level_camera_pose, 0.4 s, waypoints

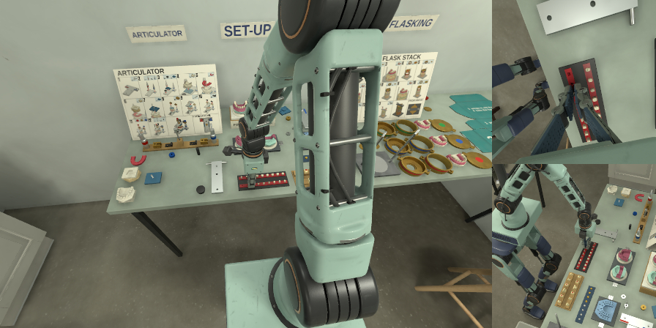R 20 646 415, -1 100 0, -11 0 99, 5. Base. Camera 674, 0 79 61, 100 0 0
R505662354499600500489500599005 B500500500

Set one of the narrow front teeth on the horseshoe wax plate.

R504655356500600500493500600006
